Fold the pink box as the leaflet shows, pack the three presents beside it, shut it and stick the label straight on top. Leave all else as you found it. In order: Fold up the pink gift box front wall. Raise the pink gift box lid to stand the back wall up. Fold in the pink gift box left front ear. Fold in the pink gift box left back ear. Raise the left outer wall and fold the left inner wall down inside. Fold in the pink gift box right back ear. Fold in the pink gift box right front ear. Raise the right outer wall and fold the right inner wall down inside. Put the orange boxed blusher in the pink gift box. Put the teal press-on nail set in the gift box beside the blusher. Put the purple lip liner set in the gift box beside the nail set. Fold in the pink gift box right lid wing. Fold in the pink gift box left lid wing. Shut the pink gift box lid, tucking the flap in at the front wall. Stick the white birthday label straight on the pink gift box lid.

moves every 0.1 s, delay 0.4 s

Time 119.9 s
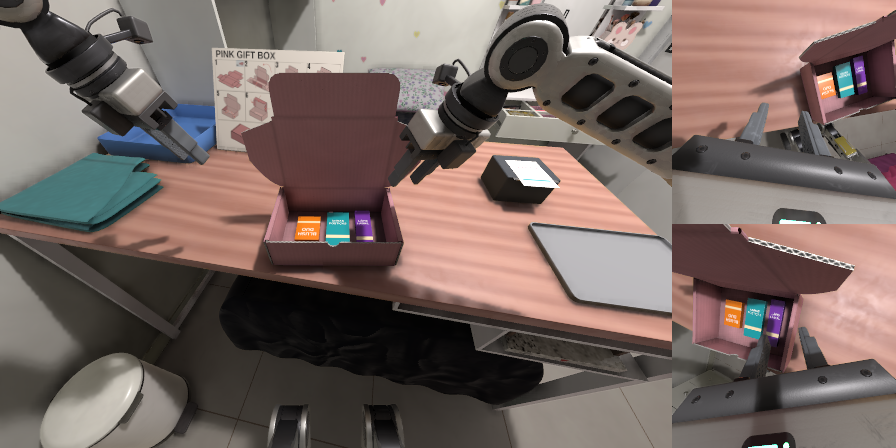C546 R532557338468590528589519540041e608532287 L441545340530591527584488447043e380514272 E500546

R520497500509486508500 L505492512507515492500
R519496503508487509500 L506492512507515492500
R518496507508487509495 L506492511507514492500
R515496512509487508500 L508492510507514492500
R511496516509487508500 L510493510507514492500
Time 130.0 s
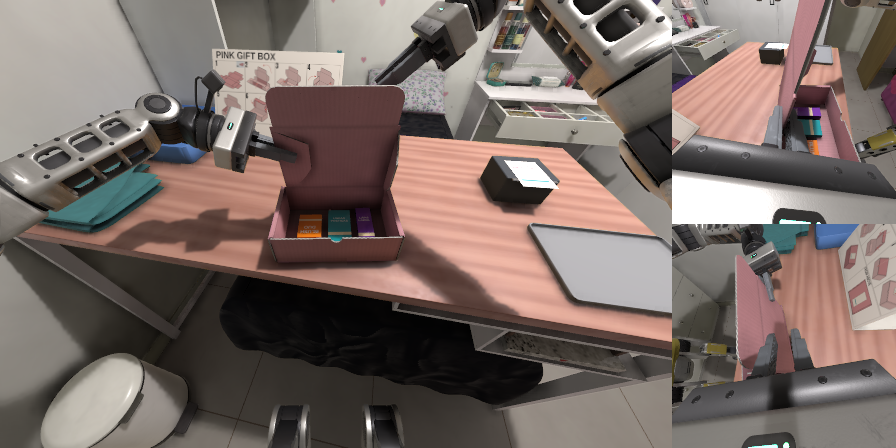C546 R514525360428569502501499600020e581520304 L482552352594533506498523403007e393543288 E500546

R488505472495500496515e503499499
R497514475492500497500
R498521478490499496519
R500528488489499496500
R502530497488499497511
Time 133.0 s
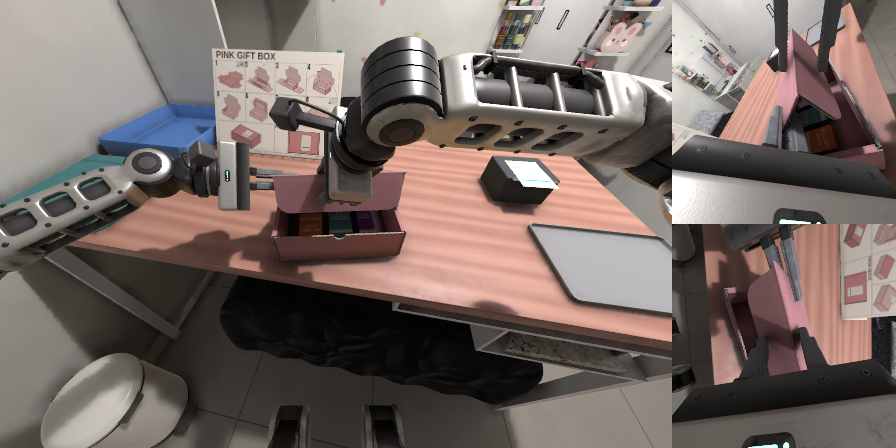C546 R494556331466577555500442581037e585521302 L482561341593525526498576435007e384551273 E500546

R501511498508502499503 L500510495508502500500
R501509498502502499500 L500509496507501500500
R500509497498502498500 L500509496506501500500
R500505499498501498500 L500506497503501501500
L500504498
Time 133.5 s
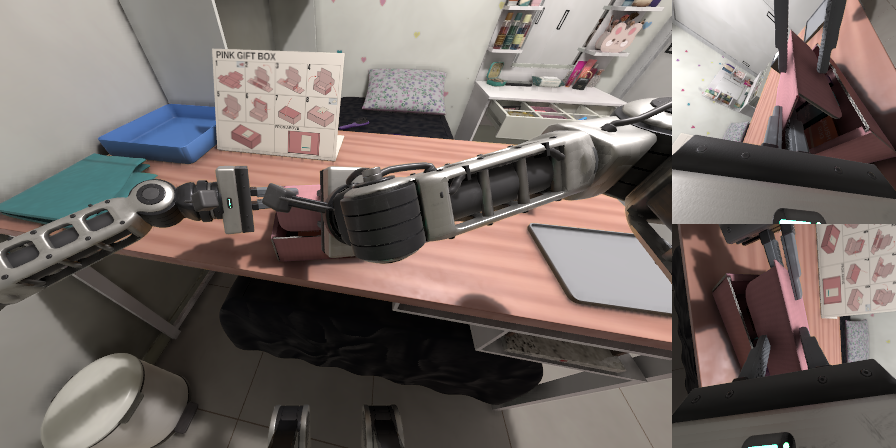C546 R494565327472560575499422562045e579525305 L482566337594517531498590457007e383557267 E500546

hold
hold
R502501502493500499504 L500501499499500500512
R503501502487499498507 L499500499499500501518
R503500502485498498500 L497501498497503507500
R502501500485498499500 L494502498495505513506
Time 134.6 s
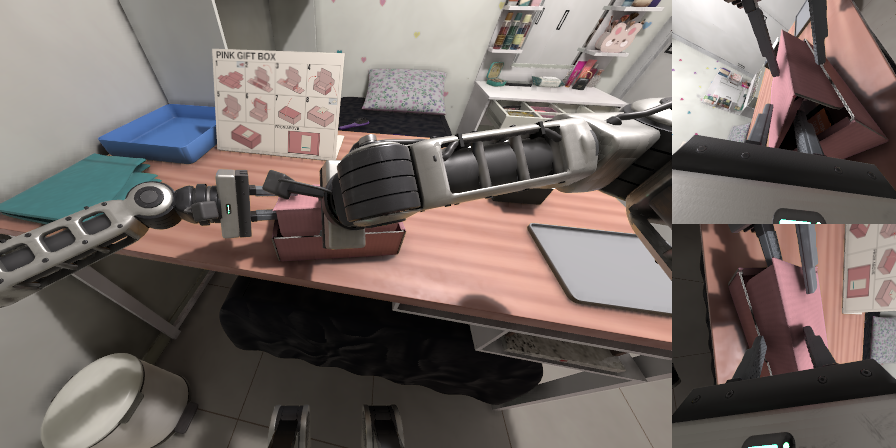C546 R495567326475576560496437578053e580525304 L481568336592525528487591462031e382555267 E500546

R500502500498500499500 L477487495
R501504498493500499500 L477486496
R501507497488500499503e501498499 L479487496
R501511496488500499500 L487492498e496492492
R500512495490500500504
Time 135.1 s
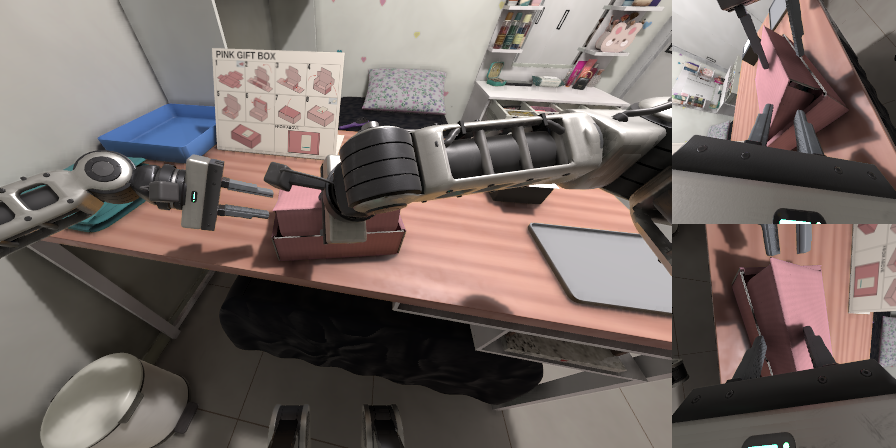C546 R495567326474578558496440580053e581525304 L469565332589542521470585457031e376544263 E500546

R500514495493500500500
R500516496494500499500
R500514497494500499500 L500500500
R500512498493500500500
R500507499495500500500
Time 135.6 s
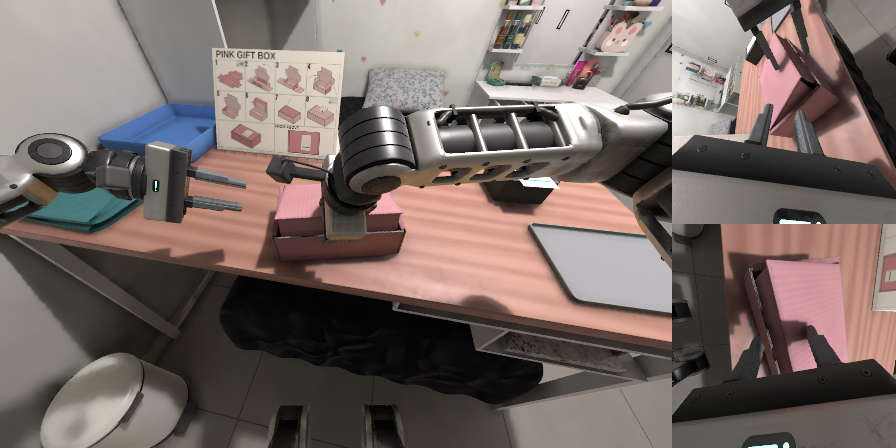C546 R495572324475587543495455589060e581526304 L460560330589542521470585457031e373540257 E500546

R500502499498500500500
hold
R500500500
hold
R500498500
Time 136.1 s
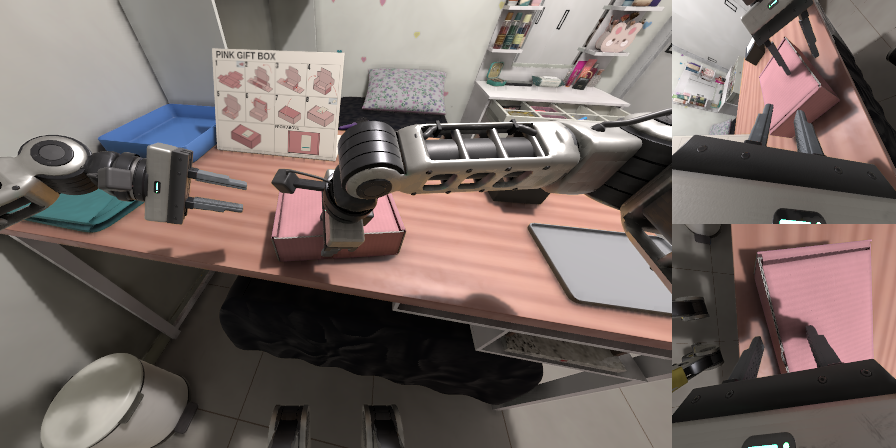C546 R495578323476591534495464593060e581529304 L460560330589542521470585457031e374540257 E500546

R500489499 L500499500497497501500
R500478498 L499497500493495502500
R500473497 L499496500492495502500
R502472498500500500496 L499496501492495502500
R508466504502501499500 L499496501492494502500
R517461510505502499500 L500496500492494501500
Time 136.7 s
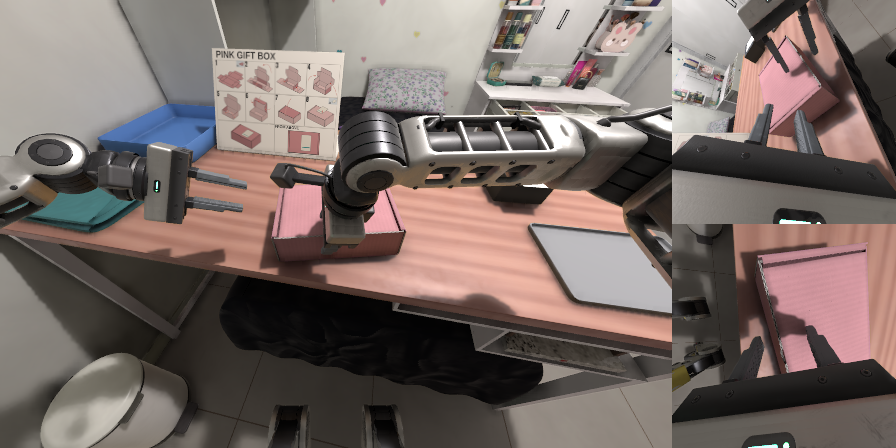C546 R495574322476591534495464593059e581528304 L460560330588543522471583453031e373540257 E500546

R531472514508503499500 L500496500492494501500
R544487517511503498495 L500496500493495502500
R550498518512504498500 L500496500493495502500
R550503517512504498500 L500496500492494502500
R550505517512504498500 L499497500492494502500
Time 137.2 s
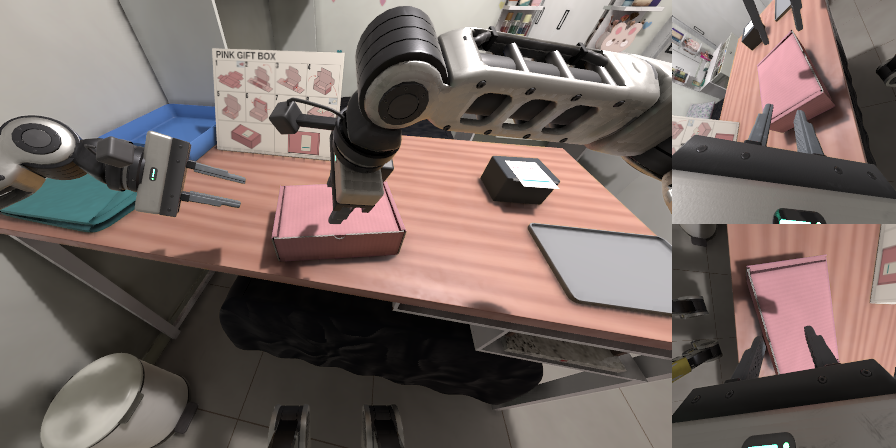C546 R503555325478589541497458591055e587518301 L460557330583550524475573436031e373537258 E500546

R550505517512504498495 L499496500492495502500
R550504517512504498500 L500496500492495501500
R550504516512505497500e532509462 L500496500493495501500
R551504514513505497500e529506458 L500496500493495502500
R551504513513504498495 L499496500492494502500
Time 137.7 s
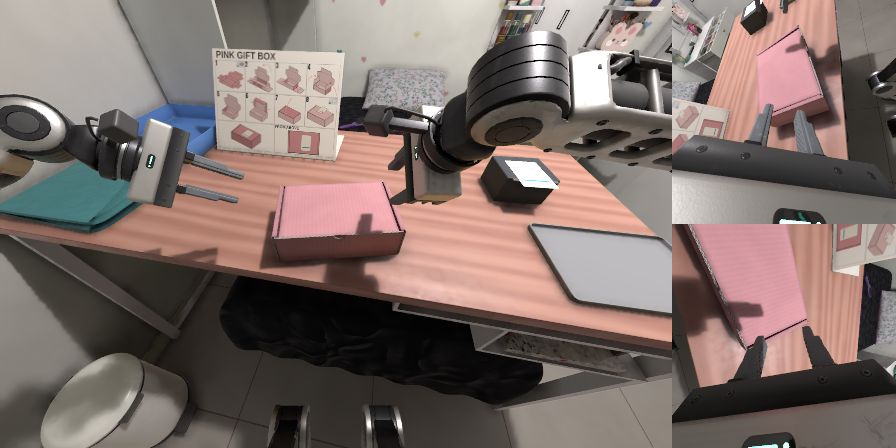C546 R528556334484579560501440580045e605521289 L459555330579556525479563425031e374536259 E500546

R552504510512504498500 L499496500492494502500
R552505507512504498500 L499496500492495502500
R552504504512504498500 L499496500492495502500
R552504502512504498495 L500496499492494502500
R552504501512505498500 L500496499493494502500
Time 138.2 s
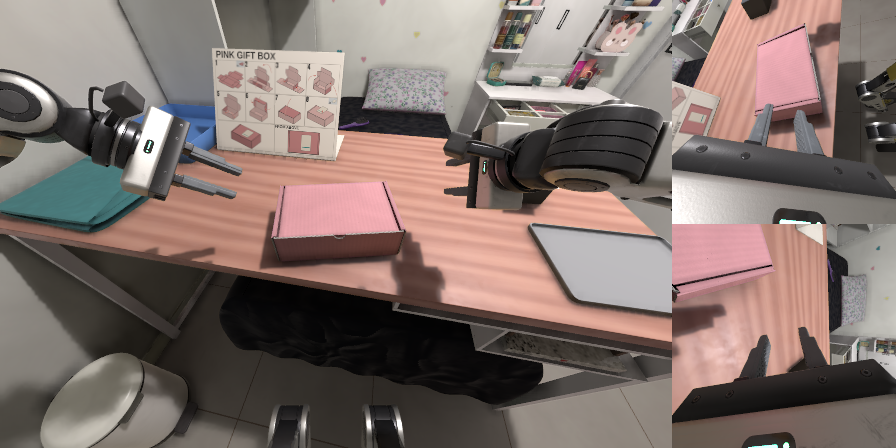C546 R557558341493563578504422563040e622526266 L459553330574562524486550415031e374535262 E500546

R552504501513505498500 L499497500493495501500
R552504500513504498500 L499496500492495501500
R552504500512504498495 L500496500492495502500
R551508501512504498500 L500496500493494502500
R548514503512504498500e499506489 L499496499492494502500e502499503
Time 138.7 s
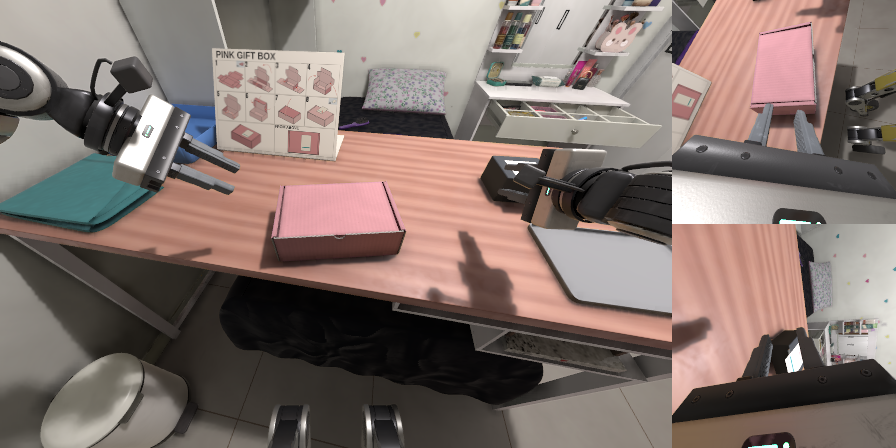C546 R586560343502543590504410543035e629529239 L459551330569569522493537407031e375534265 E500546

R537523506512504498500e499510505 L499496499493495502500e503494505
R524529510511504498500e500508521 L500496500493496501500
R511522508508502498500 L500498500495497501500
R503509503504501499497
hold
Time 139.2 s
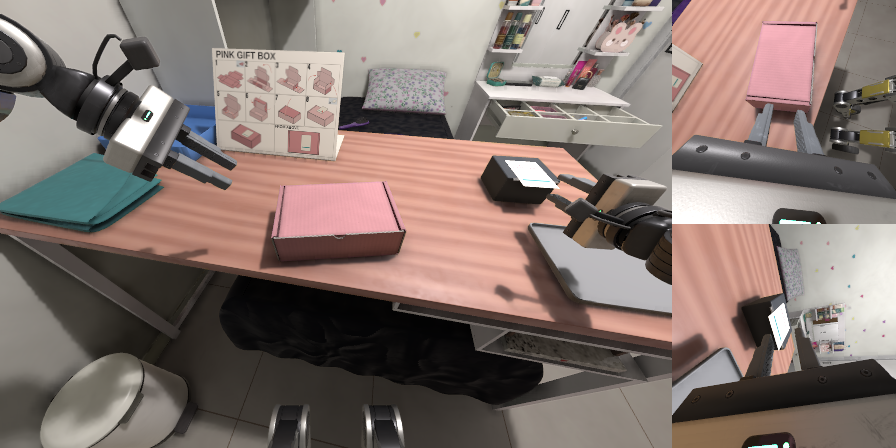C546 R614566343511521597503402521030e629528226 L458548330565574519503523403031e377532269 E500546

hold
hold
hold
hold
hold
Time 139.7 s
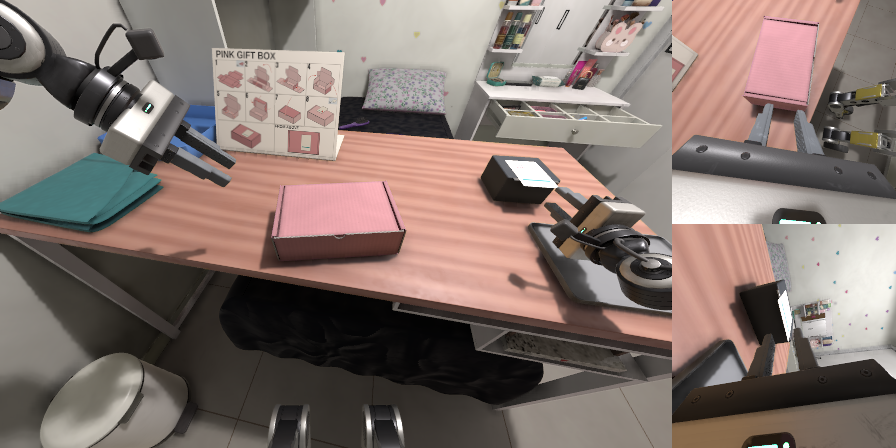C546 R618573345514512598501401512027e629530232 L458548330563576517506517402031e378531270 E500546

hold
R500499500
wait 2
R500502519
R500504535
R500503533 L500500501
R502501521500501500500
R502500510e499498512
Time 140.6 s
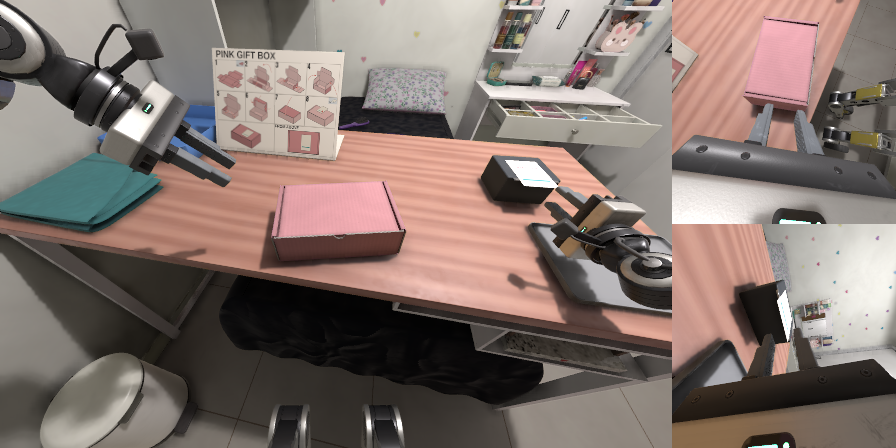C546 R618573346514512598501401512027e629530232 L458548330563576517506517402031e378531270 E500546

hold
hold
R500501499499500500494
R500500500
R500499500500500500494
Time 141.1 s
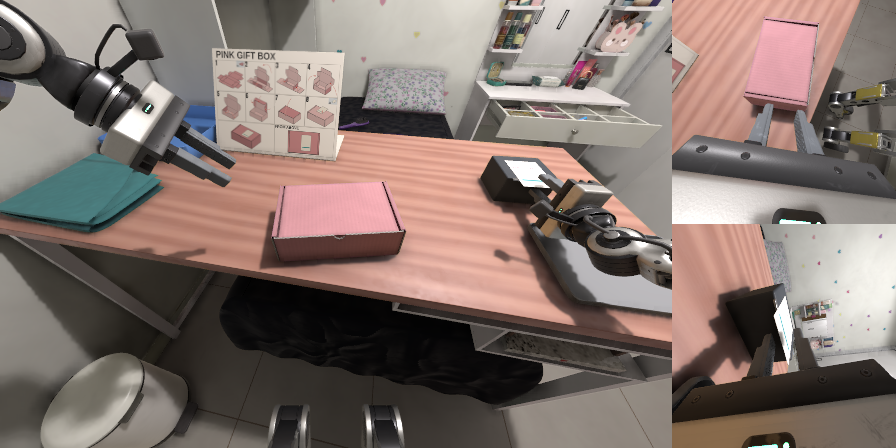C546 R619575359515512598502401511027e628531246 L458548330563576517506517402031e378531270 E500546

hold
R500500500500500500494
hold
R500500500500500500497
hold
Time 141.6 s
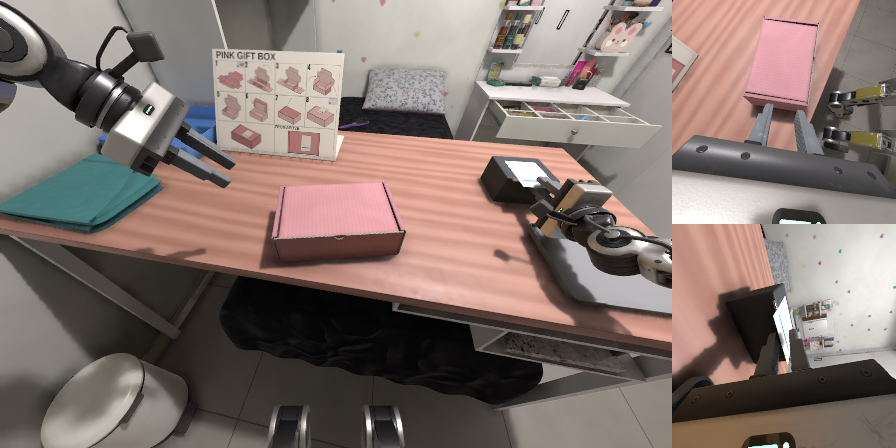C546 R619575359515512598502401512015e628531246 L458548330563576517506517402031e378531270 E500546

R500500500500500500497
hold
hold
R500502500
hold
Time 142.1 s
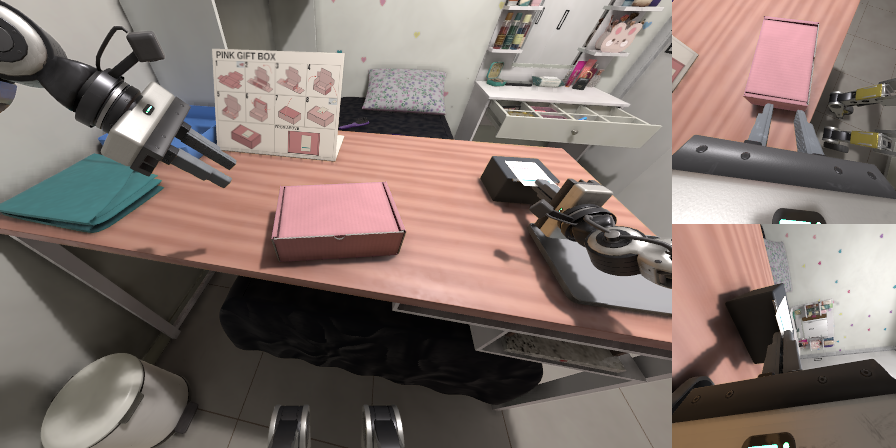C546 R619574359515512598502401512000e628531246 L458548330563576517506517402031e378531270 E500546

hold
R500484498 L503501505498494501500
R499466495 L507502509496488502500
R499456491 L508502509495486502500
R497457491 L508502509495486502500
R486464493 L507503509495487502500
R475473495 L507503509495487502500
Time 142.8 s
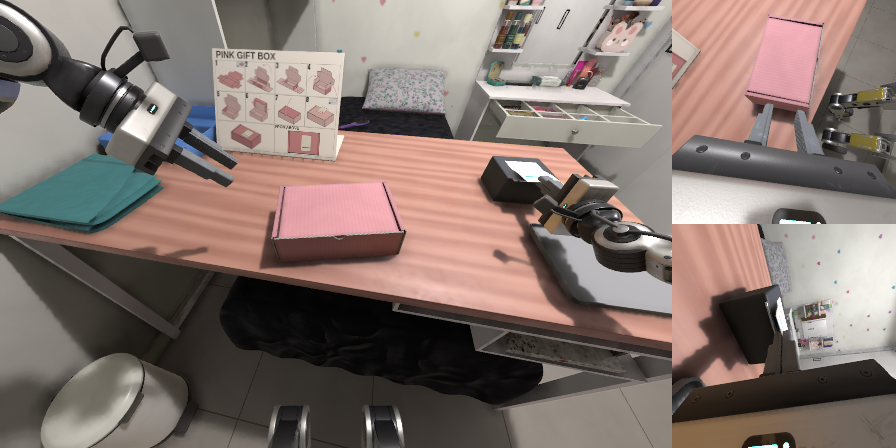C546 R619570358515512598502401512000e629531244 L459548331561577519512515402031e378531271 E500546

R466483498 L507502509495486502500
R460493501 L507502509495486503500
R457498503501499500500 L507502509495487503500
R457499503501497500500 L508503509495487502500
R457500503501497500500 L508503509495486502500
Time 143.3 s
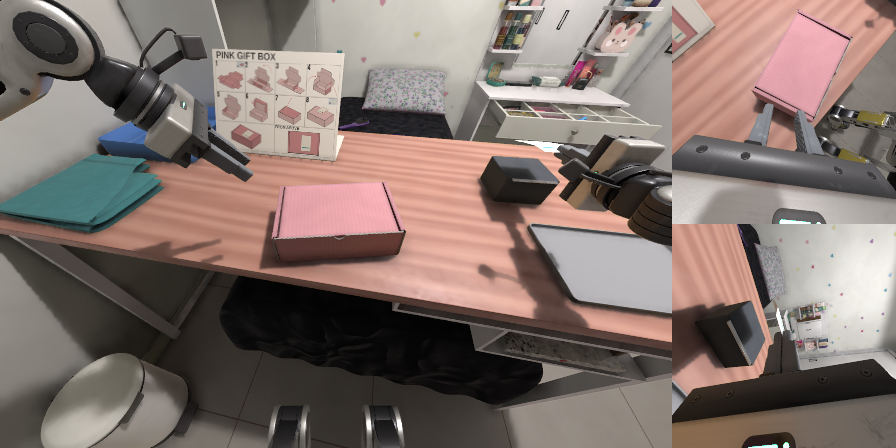C546 R608550355515512598502401512000e629529236 L464550337551582527539506408031e383529279 E500546

R457500503501498500500 L507502508495486502500
R457500502501498500500 L507502508495486502500
R457500501500497500500 L507503509495487502500
R457499499500497500500 L507502509495487502500
R457499496501497500500e485489536 L507502508495486503500e507497507
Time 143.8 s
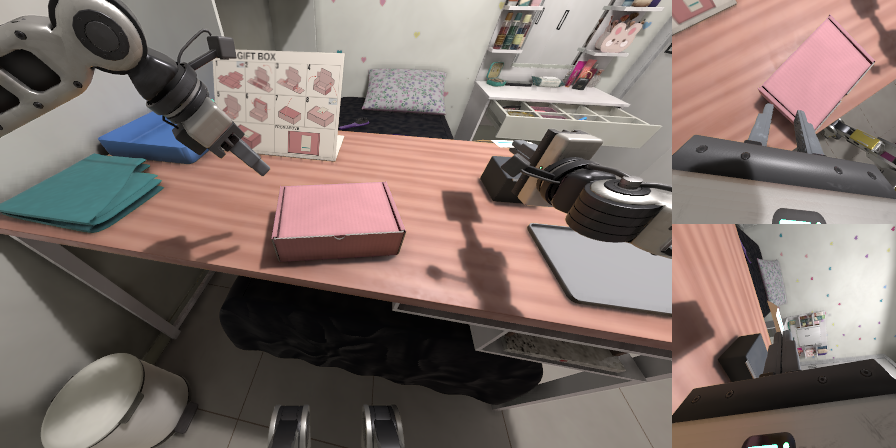C546 R587550356512511599501401511000e628529248 L468551341540586530559500419031e388527285 E500546

R458500492e483488535 L507502507495486503500e515490512
R459498489501498500500e482496532 L508502508495487503500
R460501486500497500500e481502529 L508502508495487502500
R460500483e480501530 L507503508495487502500
R460500482501498500500e474502532 L507502508495486502500
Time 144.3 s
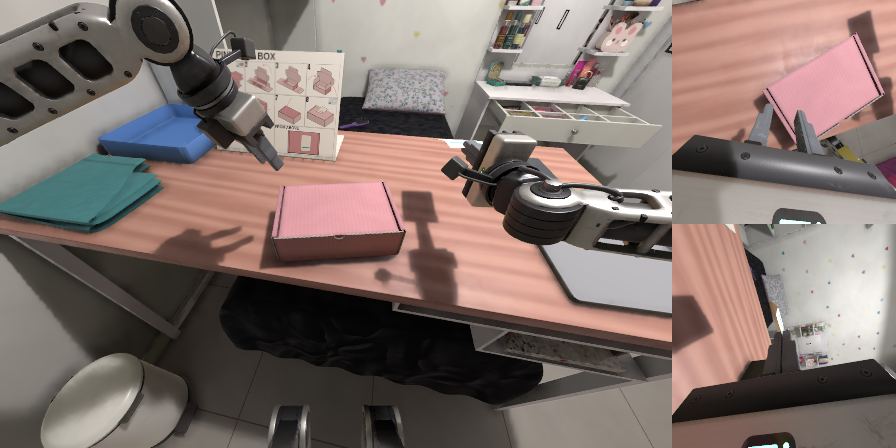C546 R563549356507510599501400510000e622528266 L472552345529591531578497438031e396524292 E500546

R461500483501497500500 L508502507495486502500
R461500483 L507503507495487502500
R461499483501498500500 L507502507495487502500
R460499483501497500500e463506527 L507502508495487503500
R461500483501497500500e459504525 L508502507495487503500
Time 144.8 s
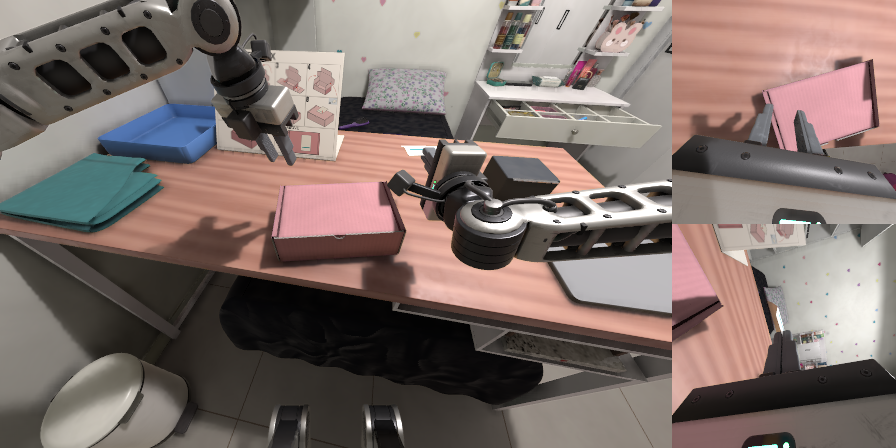C546 R541549347503509600500400509000e611527284 L476553350517595527592495461031e406520299 E500546

R461502483501498500500e455507523 L508502507495486502500
R462505483500498500500e456509519 L507502507495486502500
R468514486500497500500 L507502507495487502500
R477522490501497500500 L508502506496488502500
R488517494 L505501504498492502500
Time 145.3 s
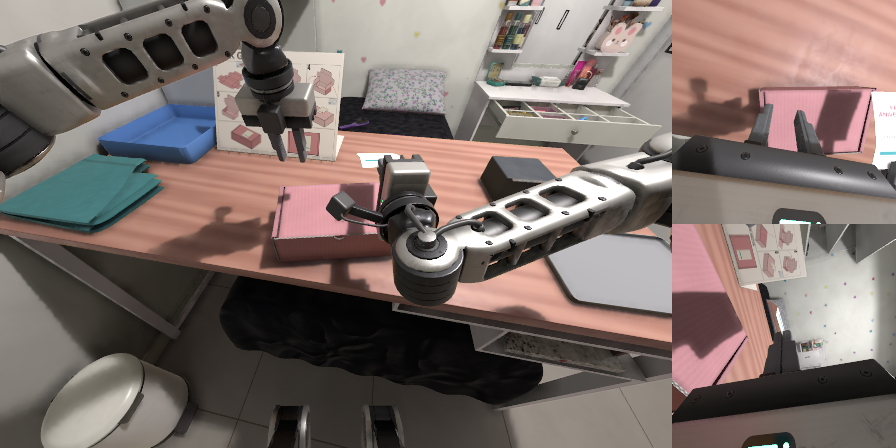C546 R519549338498507600500400507000e591530299 L480555354506598520599497486031e417518304 E500546

R496506498
L499500500500500500500
L500500500
R501502501 L503500500
R500513501 L519501498499500500500
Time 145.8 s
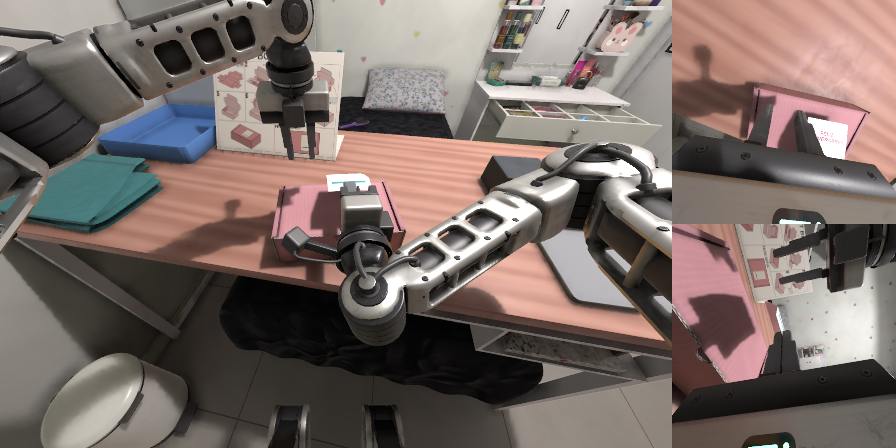C546 R506556332494506600500400506000e574537306 L483556357499599514600501506031e427516307 E500546

R500524502 L535503496
R501522502 L542507494499500500500
R500515500 L540512493498500499500
R499512498 L529524492
R500512498 L518533492499500500500e510513502
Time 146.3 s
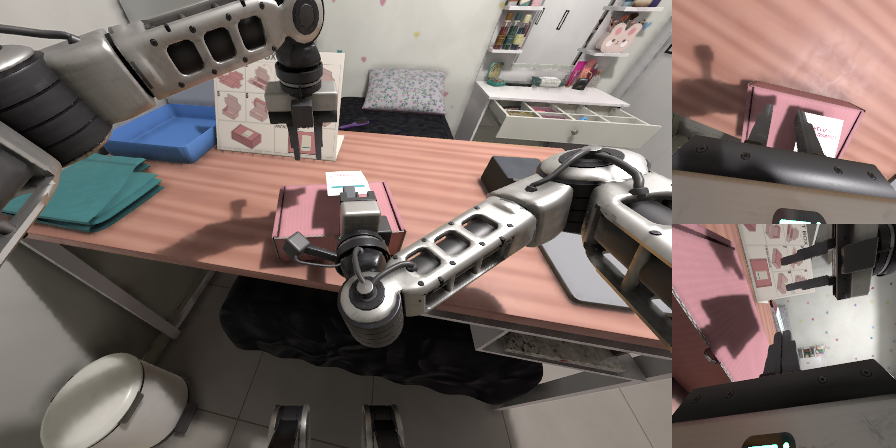C546 R506562333494506600500400506000e573540305 L491556356499599513600501506031e434516308 E500546

R500512498 L508529495
R500510497 L502521498
R500506498 L500515500
L500512500
L500509500
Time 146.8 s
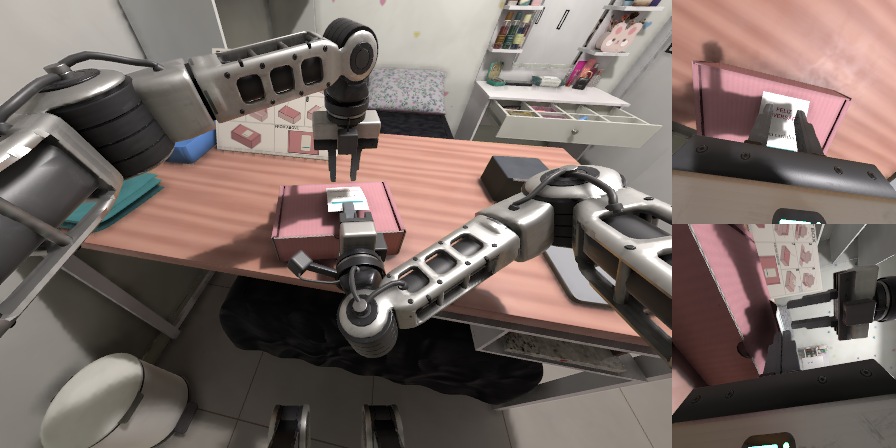C546 R506569332494506600499400506000e573545305 L505569352499599510600501506031e444522310 E500546

R500500500500500500513 L499506500
R500498500 L499503500
R500497500
L500502500
R500499500
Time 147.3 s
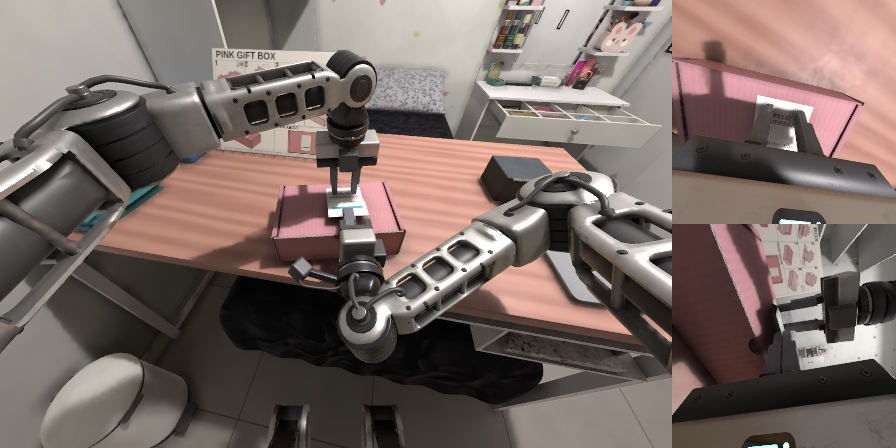C546 R506570332494506600499400506000e572546304 L505574352499599510600500506031e443525310 E500546

hold
hold
hold
R502500489498492500500e518506493
R503500477497485499500e533510487
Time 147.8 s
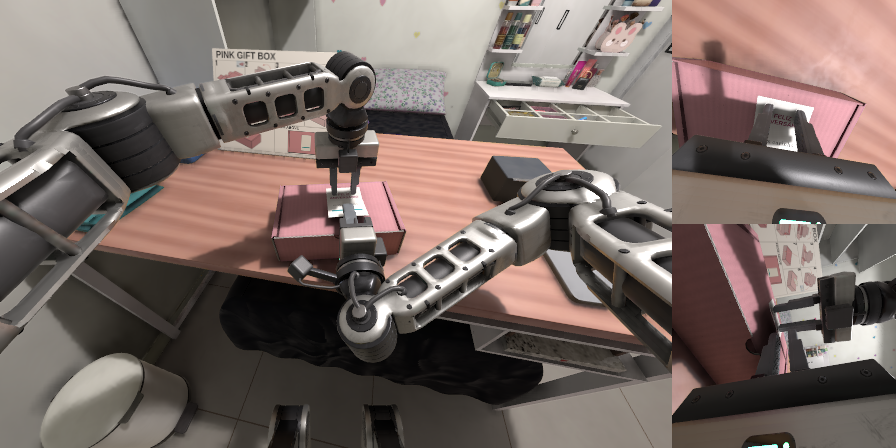C546 R506569332494506600499400506013e572546305 L505575352499599511600500506031e443525310 E500546

R504499471498482499500e537507484
R503502474498481500500
R501510481498481500500
R499519490498483499500
R498521502499490499500
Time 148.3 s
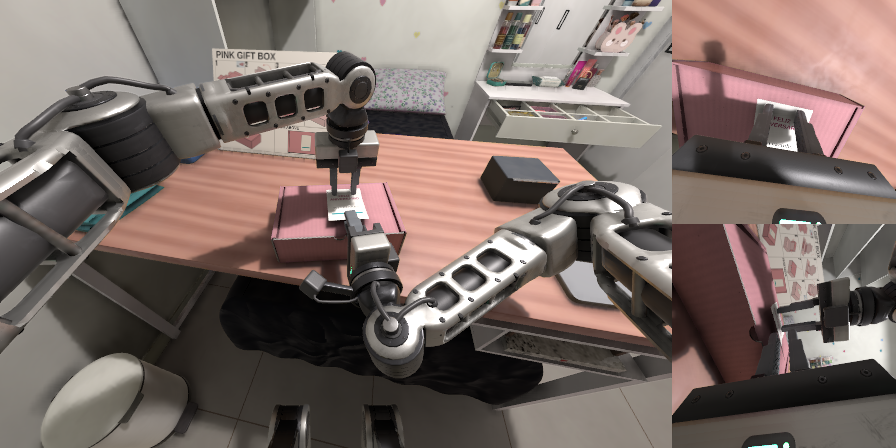C546 R507570325480509598498400509013e579548302 L505575352499599510600500506031e443525310 E500546

R499517510 L500502499
R500510509e499499501 L500502492
L501503484
L502503481
L502503479
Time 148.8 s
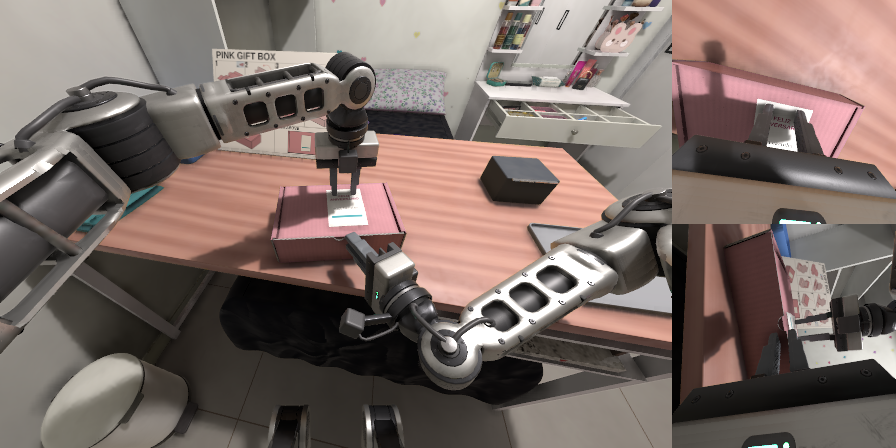C546 R506577320454511588494401510013e595546295 L505575352499599511600500506031e443525310 E500546

L502503479
L502503479
L502503479
L501502478
L501502479e497499500
